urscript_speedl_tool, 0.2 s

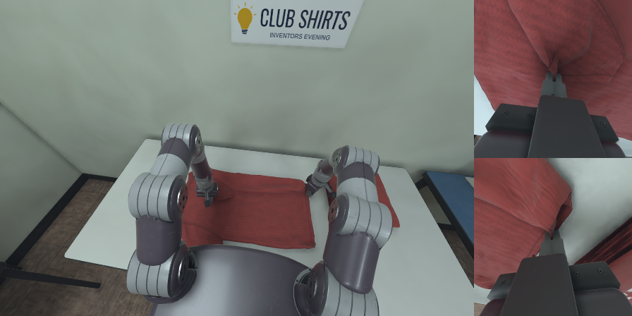R 377 816 444, 0 100 0, 80 0 59, 3. L -138 816 410, 1 100 0, 100 -1 -1, 4. Base. Camera 843, 0 77 64, 100 0 0

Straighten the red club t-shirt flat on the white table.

speedl(in_tool([-0.022, -0.032, 0.018, 0.00, 0.00, 0.04]), a=5) # right
rq_move(239) # right
speedl(in_tool([-0.014, 0.019, 0.021, 0.01, 0.00, -0.10]), a=5) # left
rq_move(255) # left
set_base([0.000, 0.000, 0.00])
